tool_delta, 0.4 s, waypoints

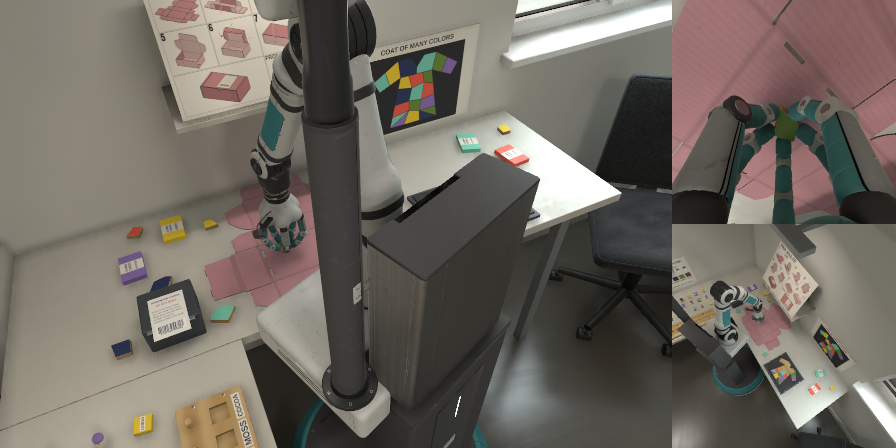R -174 839 839, 0 100 0, -23 0 97, 26, tips 0 -20 146, 20 -6 146, 12 17 147, -13 17 146, -17 -6 146. Base. Camera 1688, -4 68 73, 100 6 0

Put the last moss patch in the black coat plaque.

R348525498500499459485t500502498i494501497m496495497r503497498l504502498
